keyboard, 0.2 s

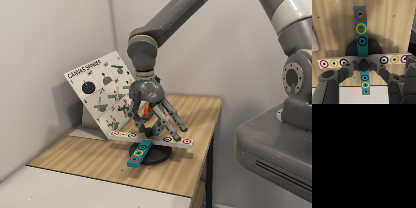R -50 410 772, -1 100 1, 90 1 -43, 27, tips 0 -27 176, 30 113 166, 0 23 178, -30 113 166. Base. Camera 508, -2 39 92, 100 6 0

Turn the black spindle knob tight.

> d1 s1 e21 x15 thumb 0 2 -1 index 0 -5 4 middle 0 -3 -1 ring 0 -5 4
